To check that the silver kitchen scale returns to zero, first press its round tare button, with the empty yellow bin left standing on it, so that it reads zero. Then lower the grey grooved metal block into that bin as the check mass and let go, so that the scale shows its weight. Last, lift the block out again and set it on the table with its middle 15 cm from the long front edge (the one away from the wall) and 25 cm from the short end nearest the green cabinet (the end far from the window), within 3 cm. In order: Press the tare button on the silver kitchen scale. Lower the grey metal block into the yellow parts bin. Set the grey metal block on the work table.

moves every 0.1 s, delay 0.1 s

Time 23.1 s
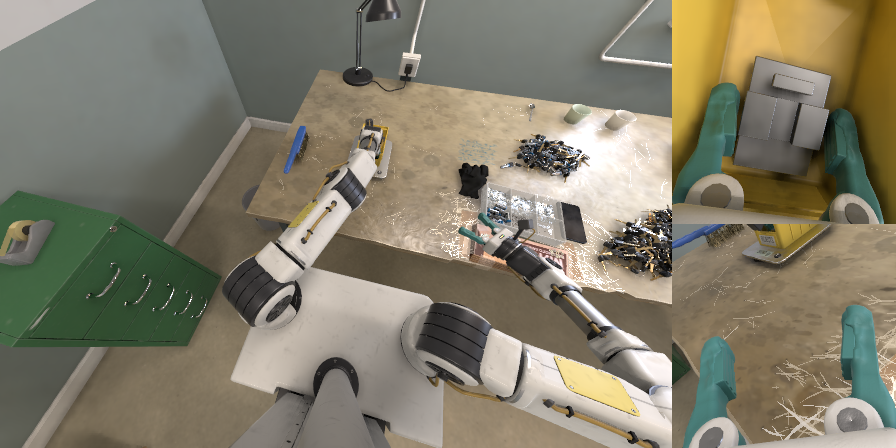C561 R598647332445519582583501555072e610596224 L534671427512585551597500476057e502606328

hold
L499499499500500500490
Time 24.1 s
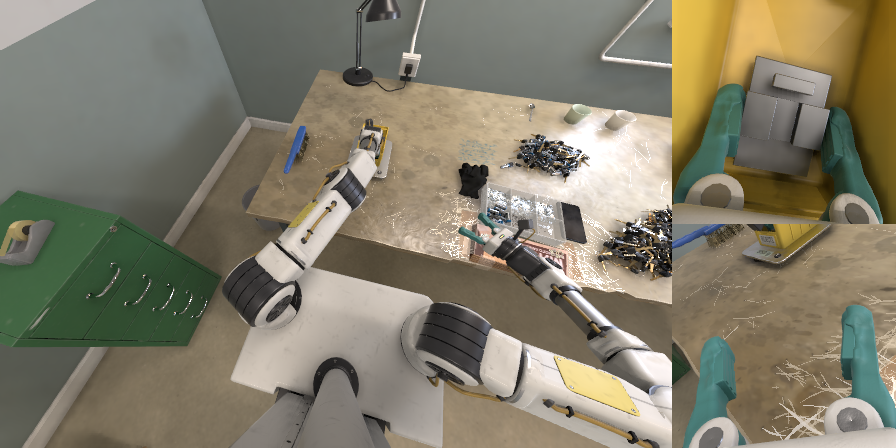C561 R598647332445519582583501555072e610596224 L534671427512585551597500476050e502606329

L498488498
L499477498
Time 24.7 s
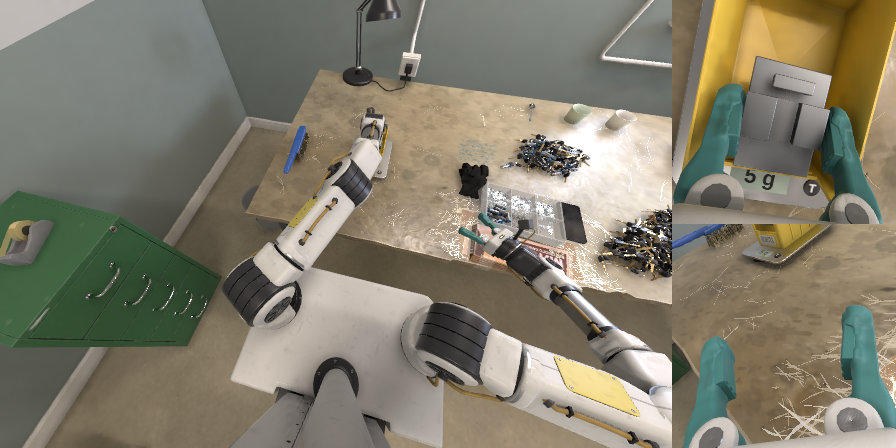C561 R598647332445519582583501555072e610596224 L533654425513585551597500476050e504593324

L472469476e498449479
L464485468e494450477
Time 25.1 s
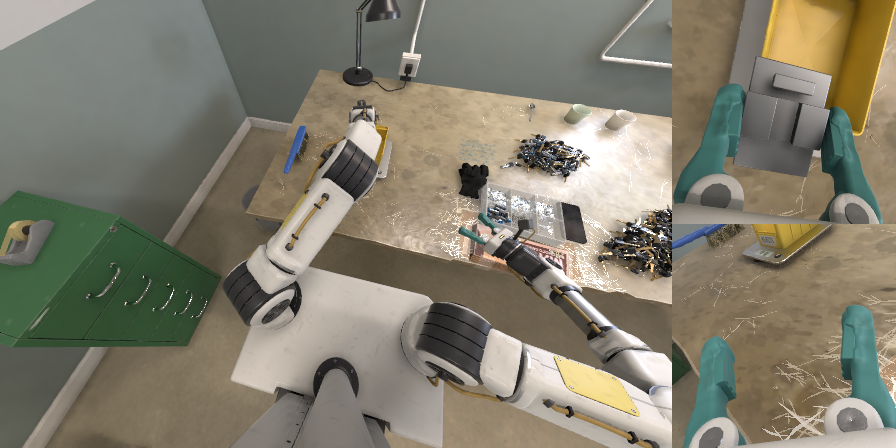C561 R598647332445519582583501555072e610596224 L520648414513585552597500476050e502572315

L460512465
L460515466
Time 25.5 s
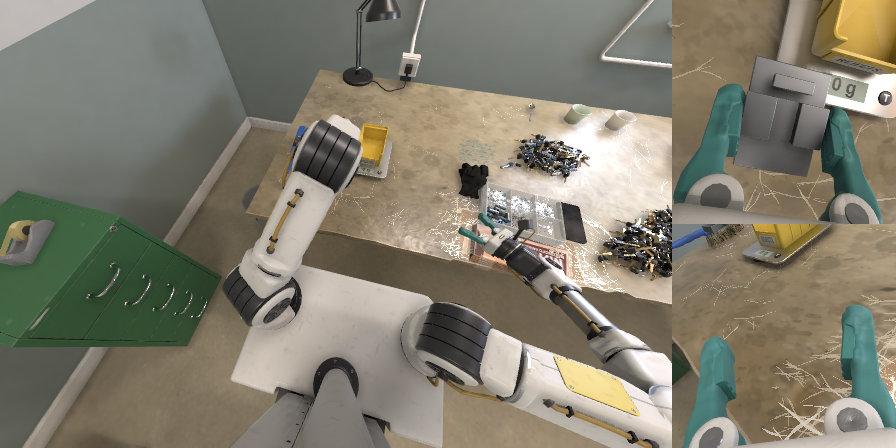C561 R598647332445519582583501555072e610596224 L504654400513585552597500476050e491561312

L461521468
L463522469
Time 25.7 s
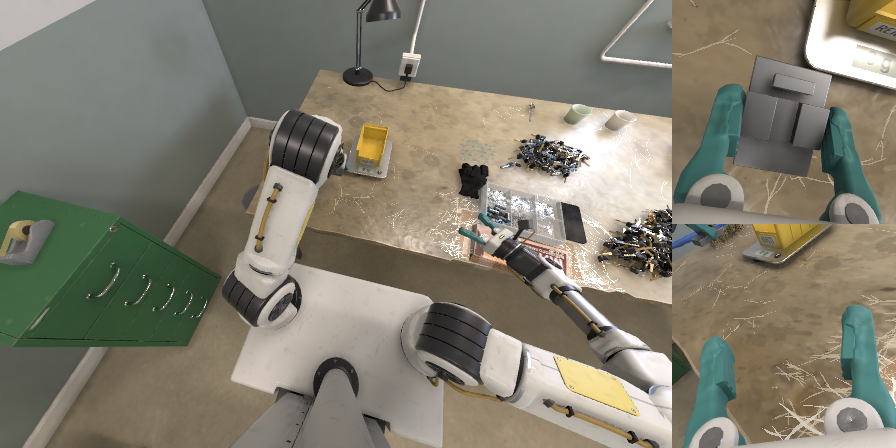C561 R598647332445519582583501555072e610596224 L496659393512585552597501476050e482557314

L466521471
L472522476e441507515
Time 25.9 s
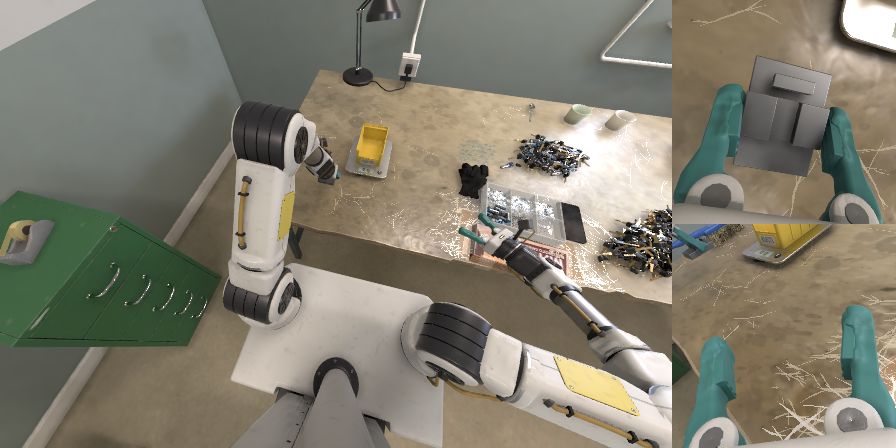C561 R598647332445519582583501555072e610596224 L489664387512585551597501476050e468556317

L480524483e458514515
L489524489
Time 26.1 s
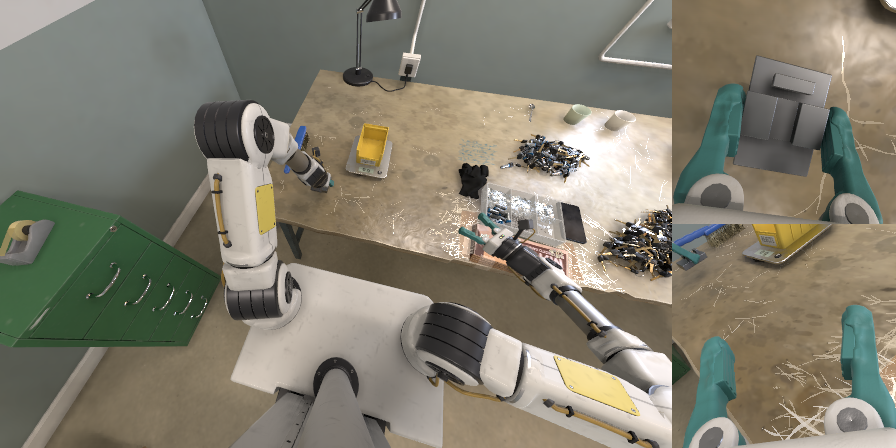C561 R599647332445519582583501555072e610596224 L485669384512585551597501476050e459559320

L494520493
L496514496
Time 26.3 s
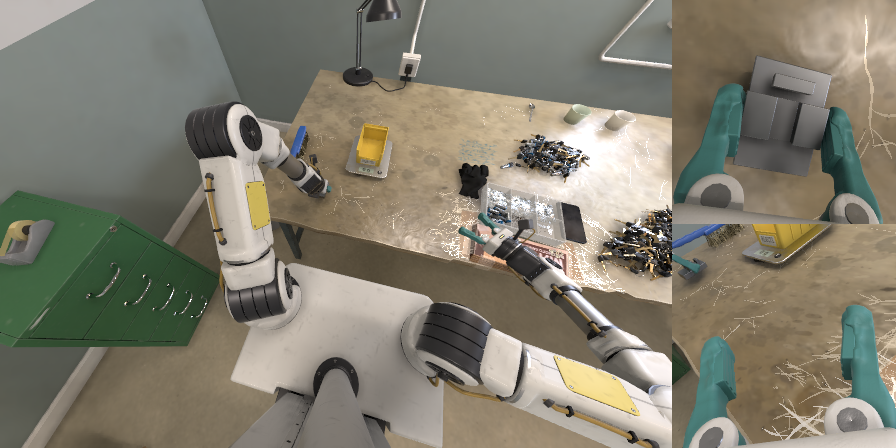C561 R599647332445519582583501555072e610596224 L484674382512585551597500476050e455562323

L497509497
L498504498
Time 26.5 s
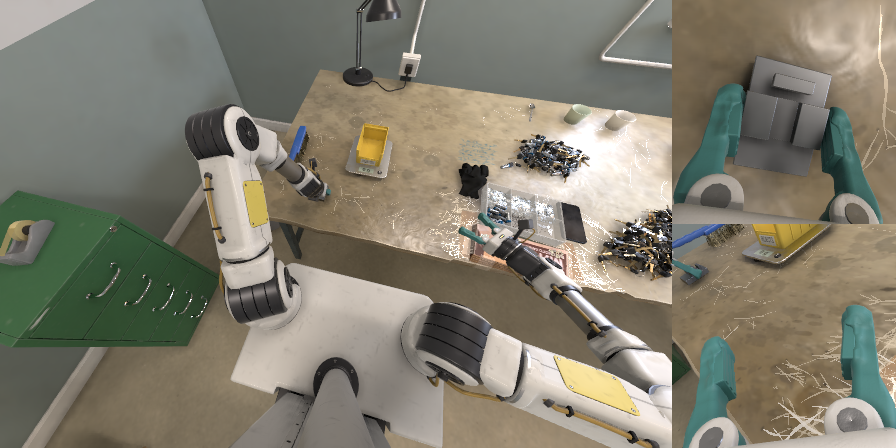C561 R599647332445519582583501555072e610596224 L483677382512585551597500476050e453564324

hold
hold
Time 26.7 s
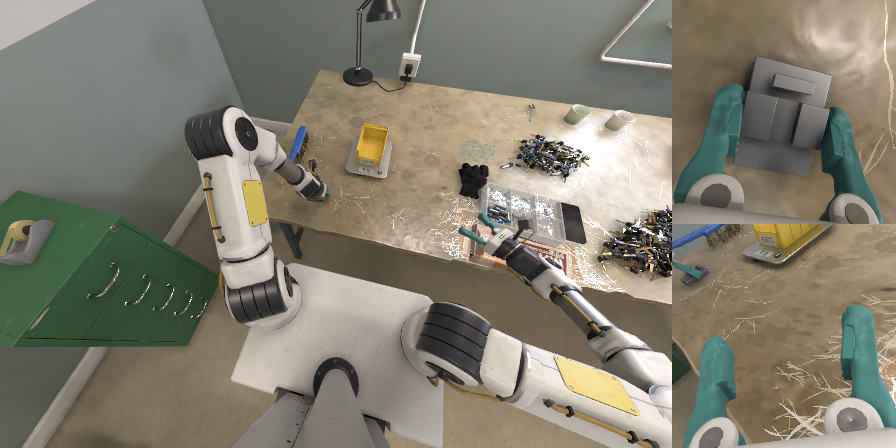C561 R599647332445519582583501555072e610596224 L483677382513585551597500476050e453565325

L499498499
hold
hold
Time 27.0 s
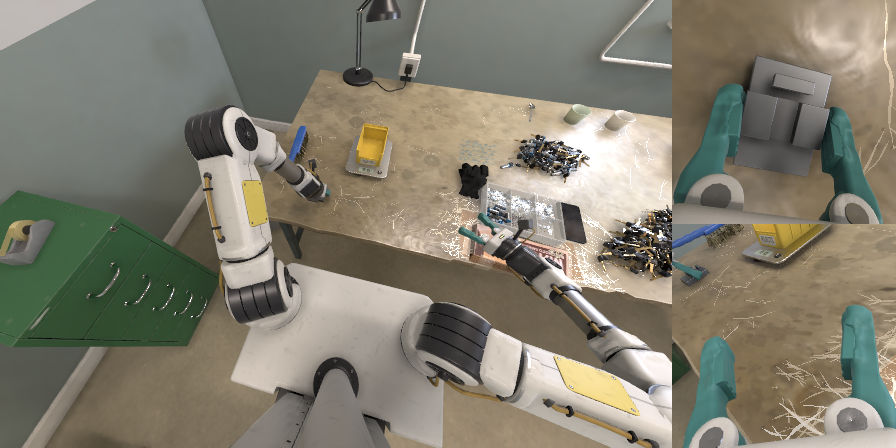C561 R599647332445519582583501555072e610596224 L483677382513585551597500476050e452565324

hold
L500499500500500500522
hold
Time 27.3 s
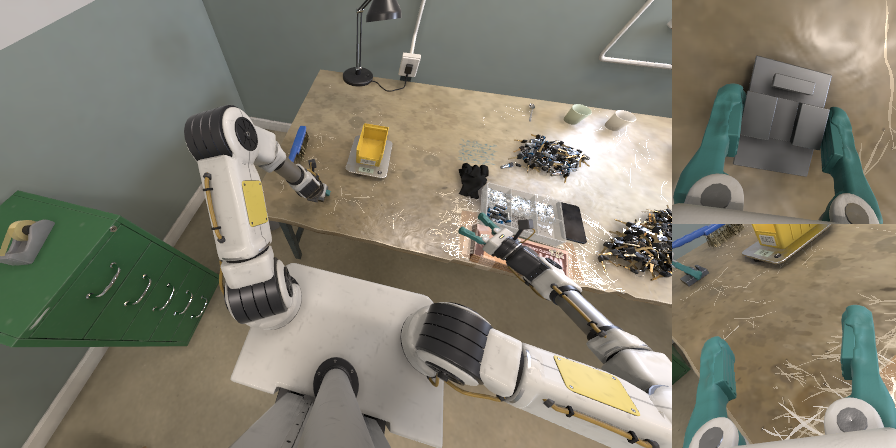C561 R599647332445519582583501555072e610596224 L483677382512585551597500476050e453565324

hold
L499500499
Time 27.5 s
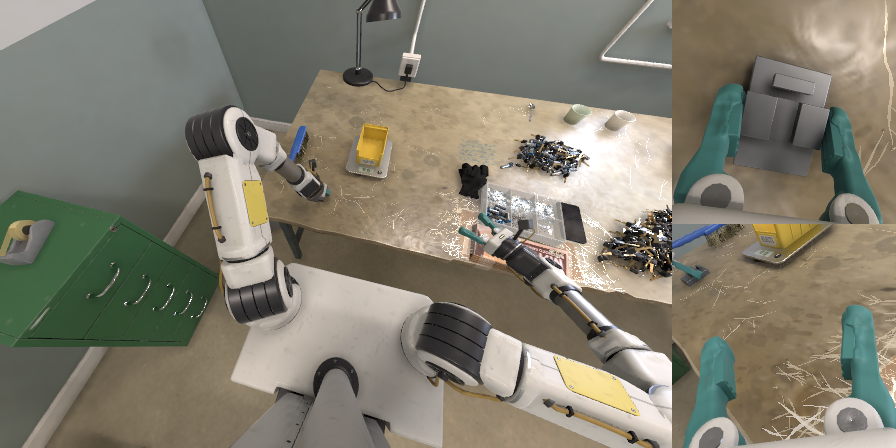C561 R599647332445519582583501555072e610596224 L483677382512585551597500476062e453565324

hold
L499495498
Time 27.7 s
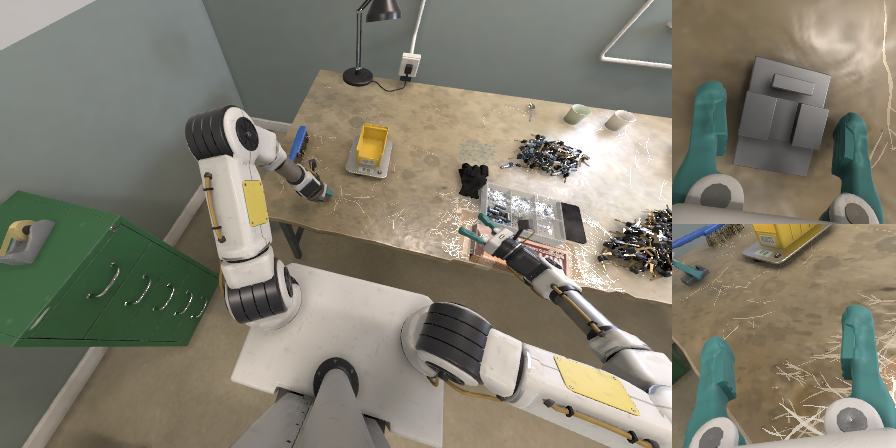C561 R599647332445519582583501555072e610596224 L483677382512585551597500476072e453565325

L499489496
L498478493
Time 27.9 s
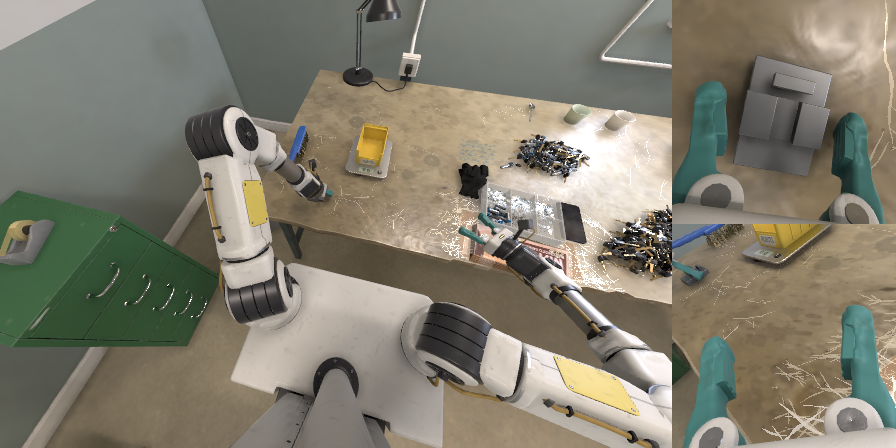C561 R599647332445519582583501555072e610596224 L483676382512585551597500476072e453563323

L497465490
L496456487
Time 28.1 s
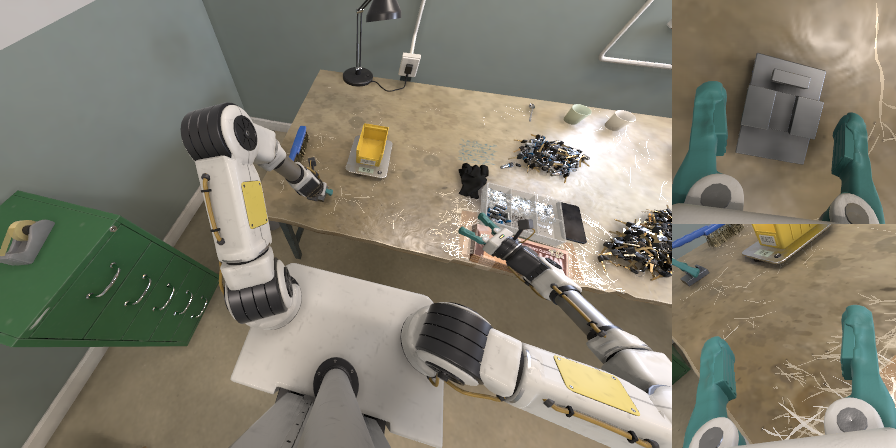C561 R599647332445519582583501555072e610596224 L483670380512585551597500476072e455557317

L495453485
L495457485
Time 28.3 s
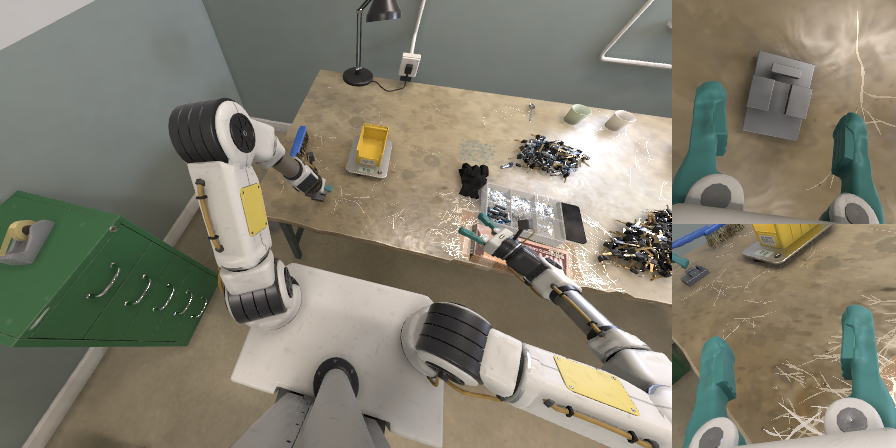C561 R599647332445519582583501555072e610596224 L482661377512585551597501476072e459550308

L496464487
L497474491
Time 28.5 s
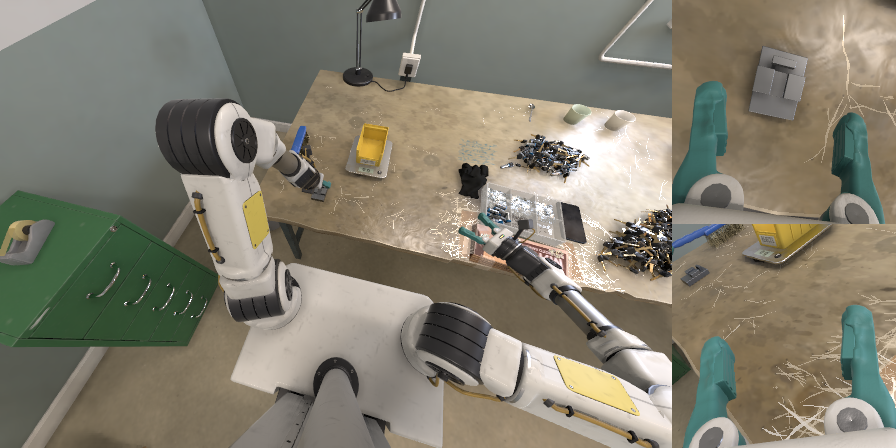C561 R599647332445519582583501555072e610596225 L481652375512585552597501476072e464546299

L498483494
L498492497
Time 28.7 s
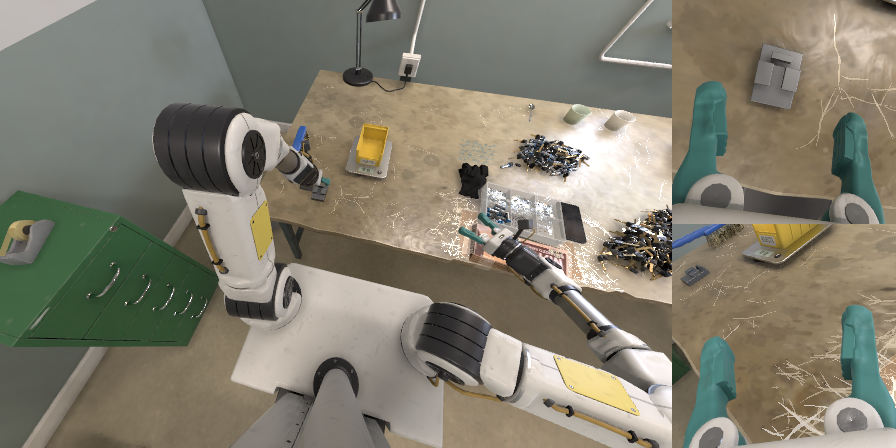C561 R598647332445519582583501555072e610596225 L481647373513585552597500476072e467544294

L498497499500500500500
hold
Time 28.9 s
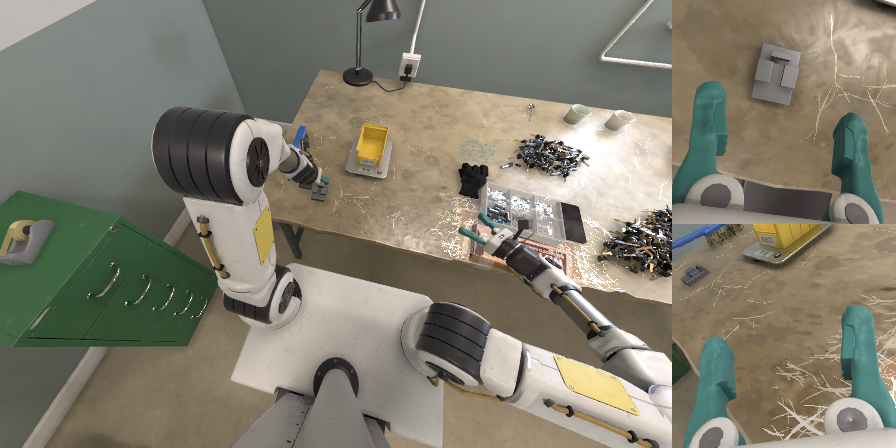C561 R599647332445519582583501555072e610596225 L481646372513585551597500476072e467544294

hold
hold
